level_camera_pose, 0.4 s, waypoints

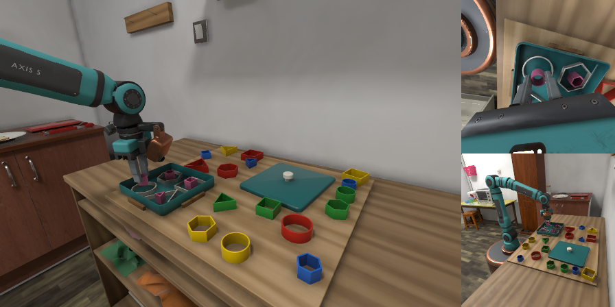R -275 272 600, 0 100 5, 22 -5 97, 27. Base. Camera 340, -2 34 94, 100 5 0
R431568400500600505522495597027 B500500500

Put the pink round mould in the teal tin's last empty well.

R431573400500600505522495597024
